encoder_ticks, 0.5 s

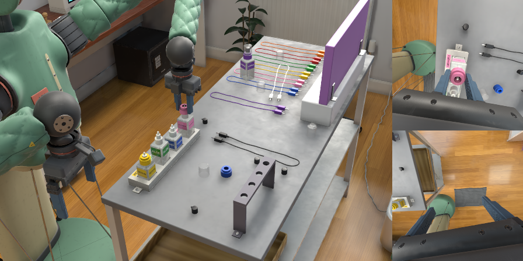R joints 110 82 -85 128 107 -107 48, 524 -444 287, 0 0 -100, 0 -100 0, 110. L joints 125 48 -123 135 102 -71 154, 539 167 131, 0 0 -100, 97 -25 0, 34. Torso joints 569. Base. Camera 1051 -1091 998, -29 76 -58, 95 32 -4
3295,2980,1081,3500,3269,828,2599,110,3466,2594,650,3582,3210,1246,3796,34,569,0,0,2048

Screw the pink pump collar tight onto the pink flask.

3295,2979,1081,3499,3270,827,2600,110,3439,2602,669,3583,3193,1233,3404,25,568,0,0,2048
